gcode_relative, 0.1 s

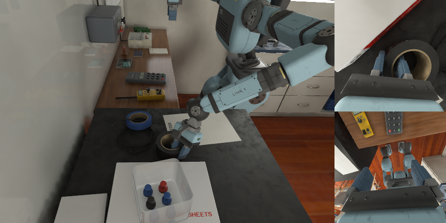R 432 36 344, 0 0 -100, 0 -100 0, 94. L 436 715 35, 35 30 -89, 65 -76 0, 28. Camera 533 1217 604, -7 -79 -61, -100 5 5

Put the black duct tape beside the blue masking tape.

T2 G91 G1 X0.7 Y0.0 Z15.4 A-0.9 B1.1 C0.0 S0.0
